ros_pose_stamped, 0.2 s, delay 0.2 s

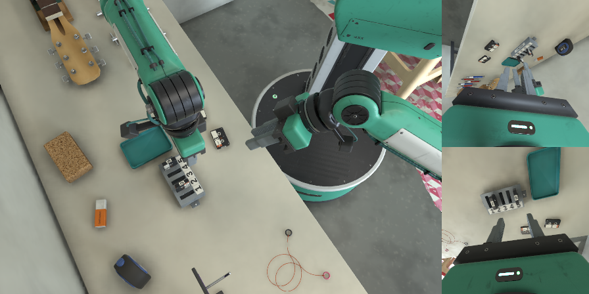R 493 -399 99, 1 0 -100, -75 -66 -1, 51. L 459 -260 163, 17 -67 -72, 92 -16 36, 26. Camera 760 -269 796, -39 -8 -92, -24 97 2
right_pose: {position: {x: 0.4929, y: -0.3994, z: 0.0985}, orientation: {x: -0.911, y: 0.411, z: -0.005, w: 0.003}}
right_gripper: {position: 0.0506}
left_pose: {position: {x: 0.4592, y: -0.2596, z: 0.1625}, orientation: {x: 0.748, y: 0.551, z: -0.137, w: 0.345}}
left_gripper: {position: 0.0260}

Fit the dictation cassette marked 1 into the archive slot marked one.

right_pose: {position: {x: 0.3929, y: -0.4136, z: 0.0902}, orientation: {x: -0.889, y: 0.457, z: 0.001, w: 0.001}}
right_gripper: {position: 0.0664}
left_pose: {position: {x: 0.4581, y: -0.2506, z: 0.1578}, orientation: {x: 0.803, y: 0.450, z: -0.050, w: 0.388}}
